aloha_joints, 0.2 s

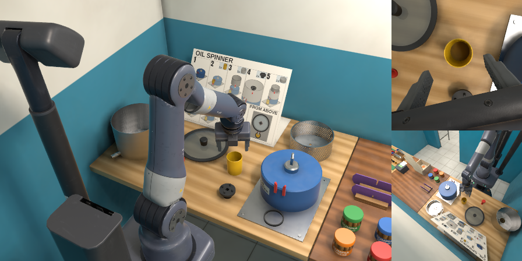R joints 6 21 108 14 38 -44, 461 -11 133, 26 12 -96, 45 -89 0, 80. Torso joints 474. Base. Camera -459 -487 1065, 64 43 -63, 51 -86 -7
[0.113, 0.363, 1.878, 0.249, 0.671, -0.762, 0.73, 0.474, 0.000, 0.000, 0.000]

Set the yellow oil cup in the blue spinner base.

[0.111, 0.377, 1.877, 0.252, 0.658, -0.766, 0.73, 0.474, 0.000, 0.000, 0.000]
